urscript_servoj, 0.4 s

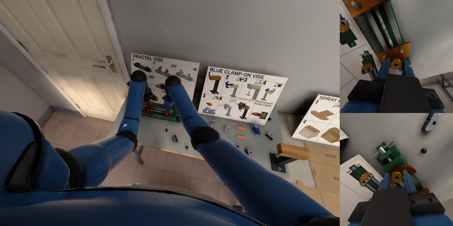R joints -33 45 47 0 -91 148, 584 115 984, 1 1 -100, -91 42 0, 36. L joints 8 26 80 0 -105 -130, 584 285 983, 1 1 -100, -85 53 0, 36. Torso joints 804. Base. Camera 99 16 1716, 52 12 -84, 22 -97 0
servoj([-0.5775, 0.7818, 0.8154, 0.0059, -1.5859, 2.5853]) # right
rq_move(157) # right
servoj([0.1332, 0.4458, 1.3990, -0.0061, -1.8332, -2.2614]) # left
rq_move(157) # left
set_torso([0.804])
set_base([0.000, 0.000, 0.0000])

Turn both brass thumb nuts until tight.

servoj([-0.5798, 0.7803, 0.8265, 0.0002, -1.5967, 1.6868]) # right
servoj([0.1349, 0.4473, 1.4043, -0.0014, -1.8398, -1.3615]) # left
